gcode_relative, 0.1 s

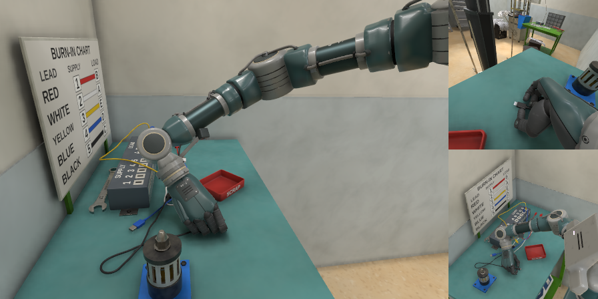R 436 -251 816, -43 -14 -89, -33 95 1, 9, tips 18 29 106, 18 64 108, 6 43 73, -10 41 63, -21 39 58. Base. Camera 516 203 1194, -18 -91 -39, -98 17 4

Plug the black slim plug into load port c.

G91 G1 X0.1 Y0.2 Z-1.5
M100 (ring) 0.0 -1.1 0.6
